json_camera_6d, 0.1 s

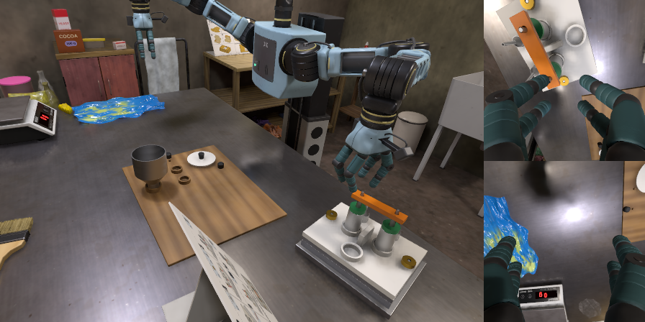R -361 -415 1104, -4 85 53, 34 51 -79, 112, tips 19 -66 131, 19 66 131, -19 66 131, -19 -66 131. L 250 39 626, -2 83 55, -94 17 -29, 35, tips 19 25 131, 19 -26 131, -19 -25 131, -19 26 131. Base. Camera 578, 4 -85 -53
{"right": {"position": [-0.361, -0.415, 1.104], "rotation": [0.940, -0.152, 0.305, 0.339, 0.509, -0.791], "gripper": 0.112, "thumb": [0.019, -0.066, 0.131], "index": [0.019, 0.066, 0.131], "middle": [-0.019, 0.066, 0.131], "ring": [-0.019, -0.066, 0.131]}, "left": {"position": [0.250, 0.039, 0.626], "rotation": [0.332, 0.529, -0.781, -0.943, 0.167, -0.288], "gripper": 0.035, "thumb": [0.019, 0.025, 0.131], "index": [0.019, -0.026, 0.131], "middle": [-0.019, -0.025, 0.131], "ring": [-0.019, 0.026, 0.131]}, "base": [0.000, 0.000, 0.000]}

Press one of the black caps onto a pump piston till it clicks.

{"right": {"position": [-0.361, -0.415, 1.104], "rotation": [0.940, -0.152, 0.305, 0.339, 0.509, -0.791], "gripper": 0.112, "thumb": [0.019, -0.066, 0.131], "index": [0.019, 0.066, 0.131], "middle": [-0.019, 0.066, 0.131], "ring": [-0.019, -0.066, 0.131]}, "left": {"position": [0.202, 0.036, 0.649], "rotation": [0.145, 0.568, -0.810, -0.989, 0.059, -0.135], "gripper": 0.035, "thumb": [0.019, 0.025, 0.131], "index": [0.019, -0.026, 0.131], "middle": [-0.019, -0.026, 0.131], "ring": [-0.019, 0.027, 0.131]}, "base": [0.000, 0.000, 0.000]}
